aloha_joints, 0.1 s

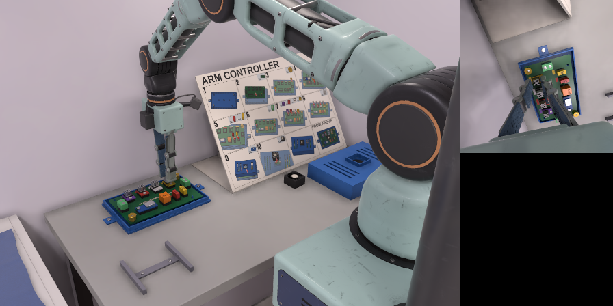R joints -3 67 -7 59 8 54 86, 678 -4 55, 0 1 -100, -100 1 0, 23. Torso joints 407. Base. Camera -210 449 598, 72 -52 -45, -59 -81 -1
[-0.048, 1.169, -0.116, 1.031, 0.138, 0.949, 1.501, 0.17, 0.407, 0.000, 0.000, 0.000]

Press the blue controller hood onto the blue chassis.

[-0.044, 1.106, -0.116, 1.098, 0.135, 0.945, 1.482, 0.46, 0.407, 0.000, 0.000, 0.000]
